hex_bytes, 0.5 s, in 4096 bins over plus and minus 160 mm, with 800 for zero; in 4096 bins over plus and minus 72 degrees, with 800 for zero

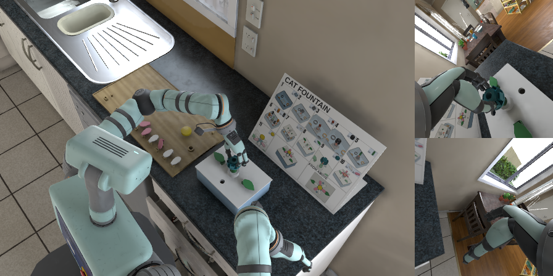R 193 985 349, 0 100 0, 97 0 -25, 81, tips 13 -10 103, 18 89 104, 3 90 105. L 90 1108 729, 3 100 -2, -71 3 70, 32, tips 11 -15 105, 20 -58 105, 6 -61 105. Base. Camera 1269, 0 80 59, 100 0 0

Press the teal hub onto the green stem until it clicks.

8008008008008008000008008008008008008008008008007FA7F98B780480A800CA2800800800800800800800800800800800800
